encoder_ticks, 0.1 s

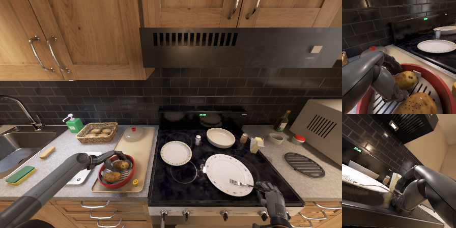R joints -9 -1 0 87 -33 15 40, 602 -241 27, 80 17 -57, 58 -5 81, 22, tips 17 28 123, 25 66 125, 6 67 125, -14 67 121. L joints -36 48 26 109 95 -43 -13, 407 494 51, 26 -46 -85, -97 -16 -20, 54, tips 15 -11 123, 27 -81 125, 6 -81 125, -16 -81 121. Torso joints 776. Base. Camera 133 38 641, 79 36 -50, 41 -91 0
1949,2038,2046,3041,1670,2221,2503,22,17,28,123,25,66,125,6,67,125,-14,67,121,1642,2600,2345,3289,3126,1560,1905,54,15,-11,123,27,-81,125,6,-81,125,-16,-81,121,776,0,0,2048

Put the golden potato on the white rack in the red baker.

1950,2038,2046,3040,1670,2221,2503,25,18,25,123,26,67,125,6,67,125,-15,67,121,1642,2599,2345,3290,3126,1560,1905,54,14,-11,123,27,-81,125,6,-82,125,-16,-81,121,776,0,0,2048
